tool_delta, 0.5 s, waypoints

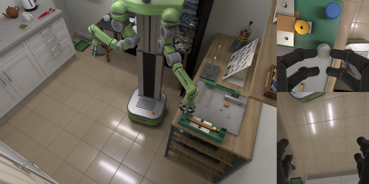R -448 1198 1485, 0 100 0, -61 0 -79, 126, tips 18 -74 147, 18 74 147, -18 74 147, -18 -74 147. L 344 1260 792, 0 100 0, -92 0 38, 20, tips 19 19 131, 18 -17 131, -18 -13 130, -18 14 130. Base. Camera 1341, -3 79 62, 100 4 0

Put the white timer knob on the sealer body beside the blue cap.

R500500500500500500500r500500500 L504504508500500500485t500498499i501503499m500500500r500499499 B500499500
